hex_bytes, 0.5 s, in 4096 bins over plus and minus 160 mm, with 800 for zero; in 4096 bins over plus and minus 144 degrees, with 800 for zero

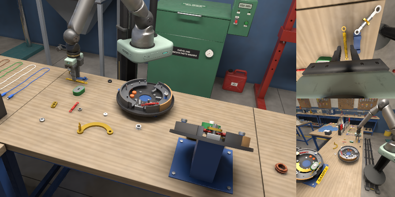R -342 675 1169, 0 100 0, 28 0 96, 29. Base. Camera 1507, 4 56 83, 100 -7 0

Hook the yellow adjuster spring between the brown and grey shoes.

8057FE8A2800800800BCF800800800
